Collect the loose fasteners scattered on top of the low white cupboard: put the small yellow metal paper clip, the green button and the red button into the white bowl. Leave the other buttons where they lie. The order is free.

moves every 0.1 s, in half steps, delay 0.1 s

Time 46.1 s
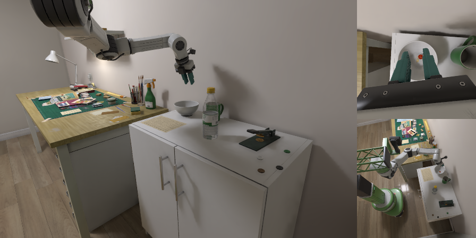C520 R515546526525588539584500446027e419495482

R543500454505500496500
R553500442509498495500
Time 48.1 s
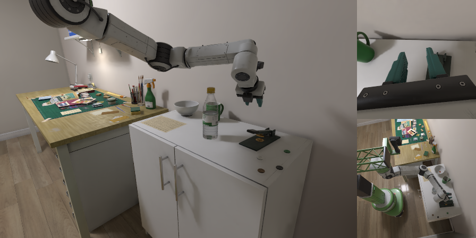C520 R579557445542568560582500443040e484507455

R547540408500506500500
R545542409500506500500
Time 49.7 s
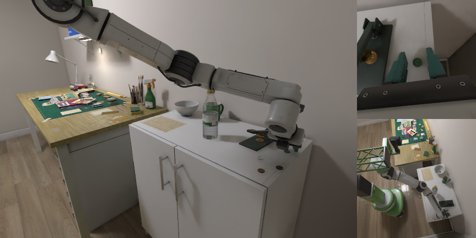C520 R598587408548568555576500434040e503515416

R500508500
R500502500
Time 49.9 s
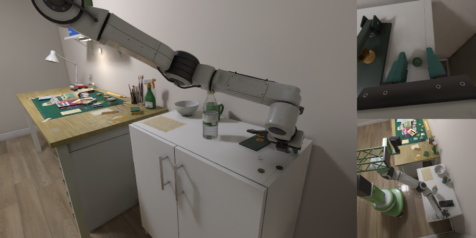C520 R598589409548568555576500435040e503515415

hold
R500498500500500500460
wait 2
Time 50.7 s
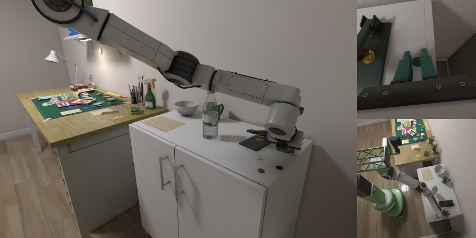C520 R598589409548568555576500435021e503515415

hold
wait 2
R498484505500498500500
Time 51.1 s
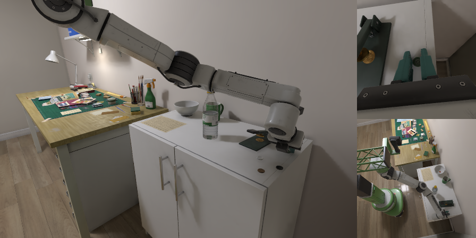C520 R598589409548568555576500435020e503515415

R494466513
R489454521500496500500
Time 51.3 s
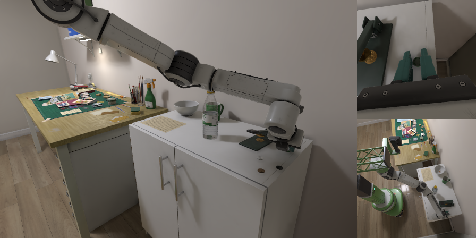C520 R597587409547568556576500435020e503515416

R485450529500494500500
R479444542500492500500
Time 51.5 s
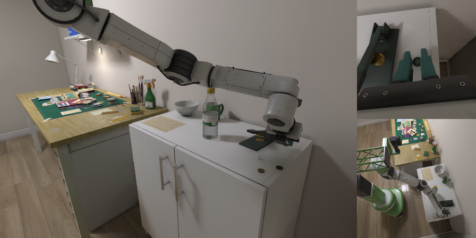C520 R596582412547568556577500436020e502514420

R471438555500492500500
R463434567500492500500
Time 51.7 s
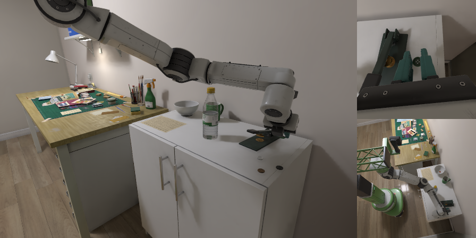C520 R594577415546568557578500438020e501513426

R456434578500492500500
R452438586500492500500e458476583
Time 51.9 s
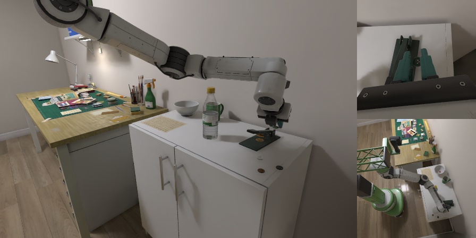C520 R589568424544568559580500440020e497511434

R451442588501494502500
R451446588501494502500
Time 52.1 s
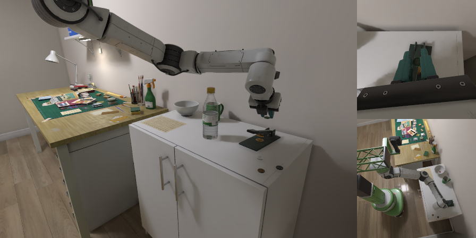C520 R585563431543568559581499442020e493509443

R449450589498494501500
R446452590498494501500
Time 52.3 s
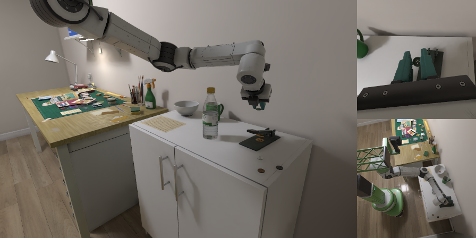C520 R579556442541568560583500444020e487507451

R443454589499496503500
R440456586497496503500
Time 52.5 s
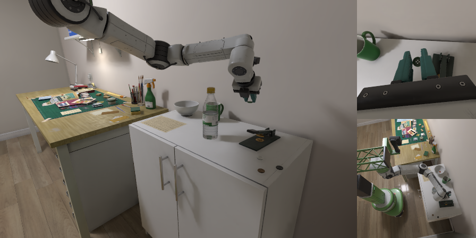C520 R573551452540569560584500445020e480505459

R434460582
R424468577496498501500
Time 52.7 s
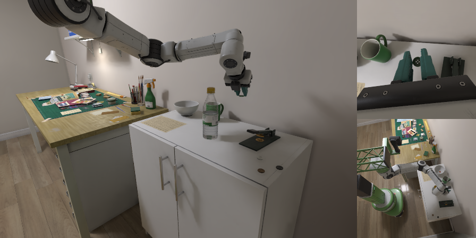C520 R566547461538570560584500446020e473503465

R416478573497498503500
R411492566
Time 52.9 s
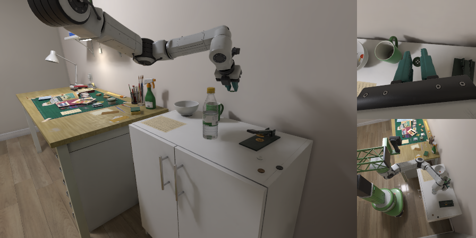C520 R560544467538571560585499447020e464501471

R407504561498498501500
R404518558498496501500
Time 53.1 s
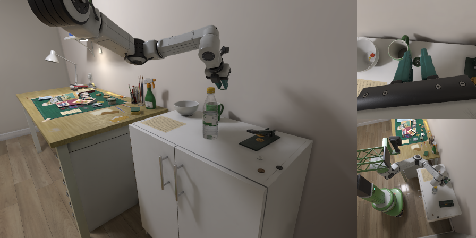C520 R548543476537572559585500447020e454501476

R407526560497496503500
R414534563495498504500
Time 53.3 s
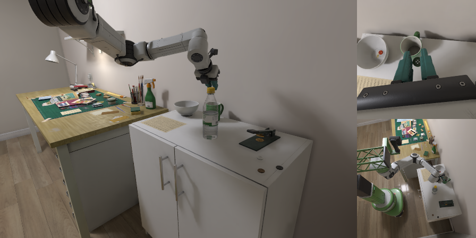C520 R540545481536572559585499448020e442502478

R422536573493500505500
R434540582491500505500
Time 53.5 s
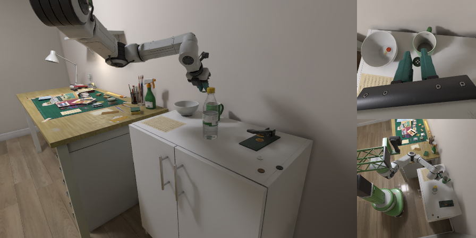C520 R529549489535574558586500449020e431503479

R445544588491500505500
R455550591489500506500
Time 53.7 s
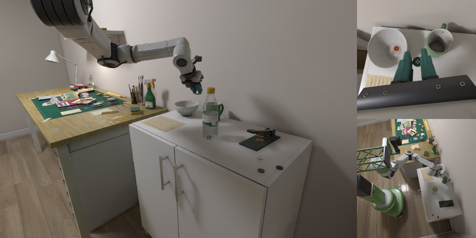C520 R522554498533576555586500449020e422503479

R460554589488500507500
R466562583488502507500
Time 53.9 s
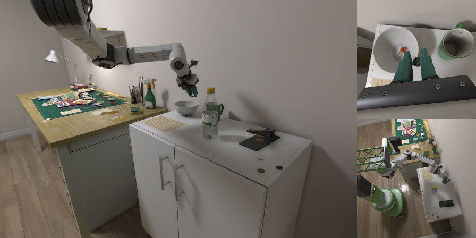C520 R518559508531579552586500449020e417503479

R470570575488502507500
R478570561488502507500
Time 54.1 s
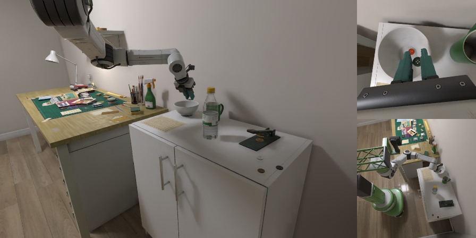C520 R514566516529583548585500448020e415503478

R485566546489504506500
R490558531493504505500
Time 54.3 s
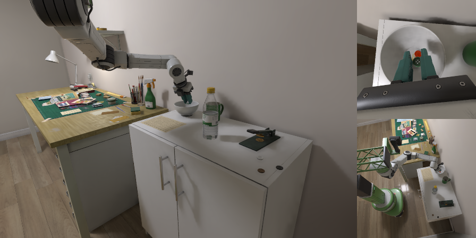C520 R512572521528585545585499448020e416505478

R494550524495502504500
R496540518495502504500
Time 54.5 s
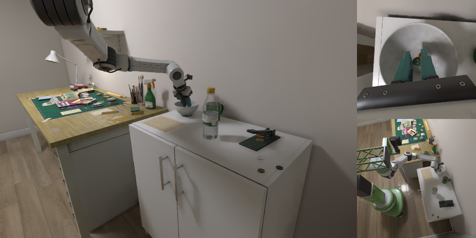C520 R511579525527587542584499446020e418507477

R497532514497502503510
R498518507498500501508
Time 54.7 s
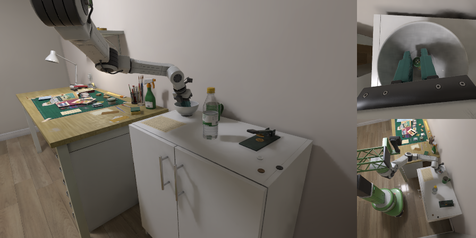C520 R511583527526588540584500446020e420508477

hold
R500500500
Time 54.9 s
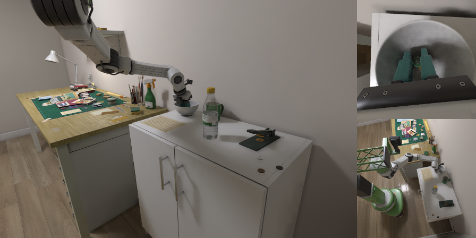C520 R510586528526588539584500446021e421509476

hold
hold
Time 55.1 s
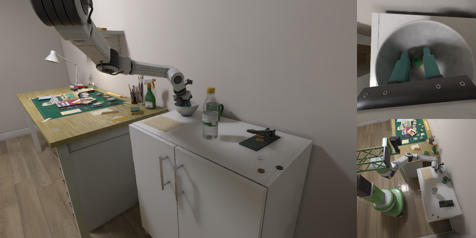C520 R510586528526588539584499446028e421509476

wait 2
R496482495501498502500
R492464490499496503540
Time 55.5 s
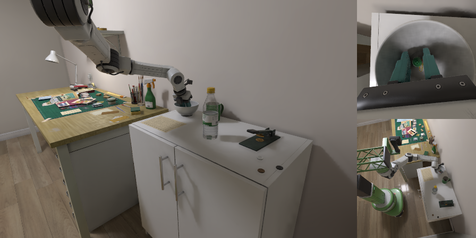C520 R510586528526588539584499446028e421509476

R490448484498496501540
R486442480500494500540
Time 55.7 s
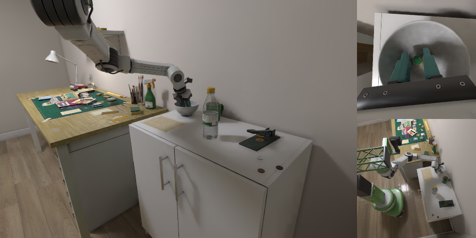C520 R510582527524589539585500447028e420507477

R479434465504496499540
R473428450507498495540
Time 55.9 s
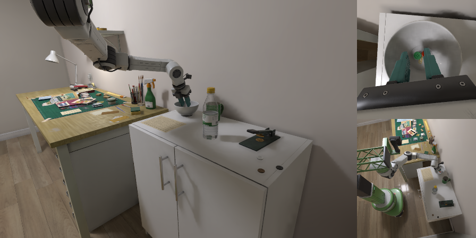C520 R509578526524589539586500448030e417505478

R469422439511500494540
R468422435514504493540
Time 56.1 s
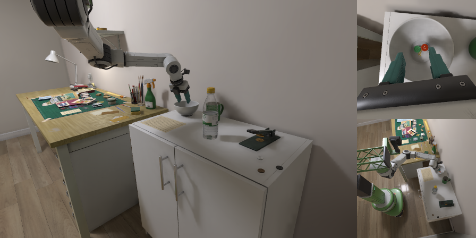C520 R506571522524588541586500449049e411503478

R473434444517506489532
R480452458520506486500
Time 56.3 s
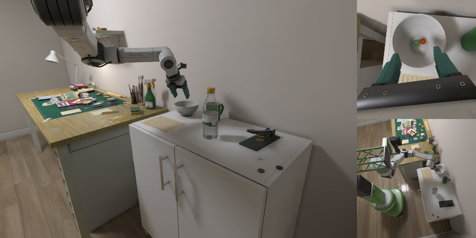C520 R502560513528584546586500448071e404500477

R488470473517504489500
R495482485512502491500
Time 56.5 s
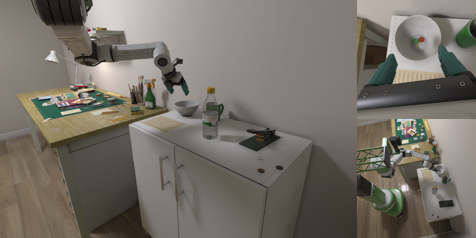C520 R500555509533579552585500447089e398500476

R498492494507500495500
hold
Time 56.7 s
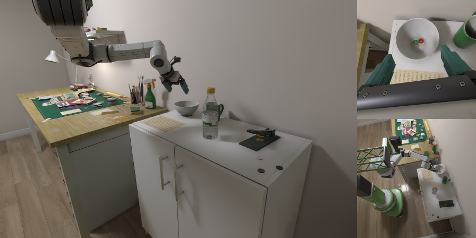C520 R499553507535576555584500446094e395500475

hold
hold
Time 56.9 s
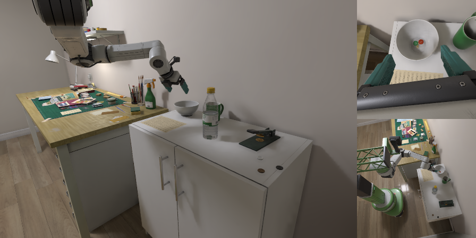C520 R499552507536574556584500446094e395501474

hold
R501500497
R501502497
hold
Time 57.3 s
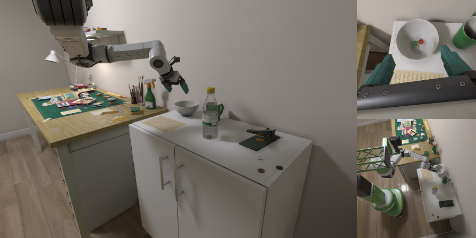C520 R499553507536574556584500446094e395501474

hold
hold
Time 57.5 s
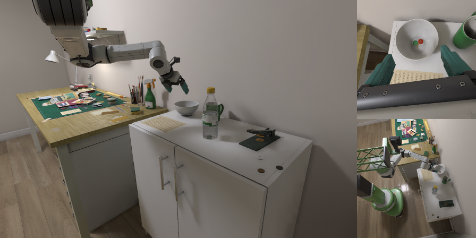C520 R499553506536574556584500446094e395501474

hold
hold
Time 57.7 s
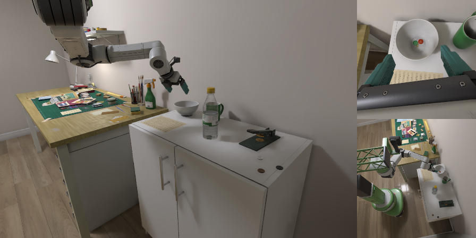C520 R499553506536574556584500446094e395501474

hold
hold
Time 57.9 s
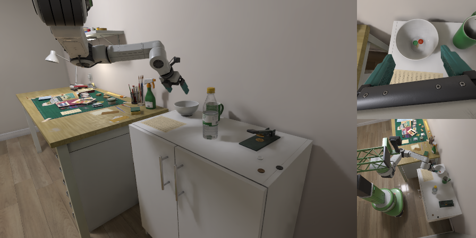C520 R499553506536574556584500446094e395501474

hold
hold
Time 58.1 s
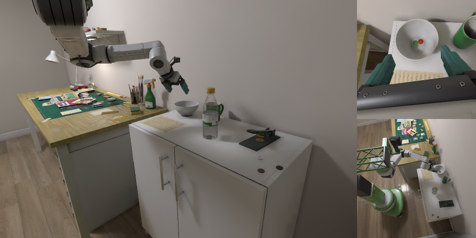C520 R499553506536574556584500446094e395501474

done
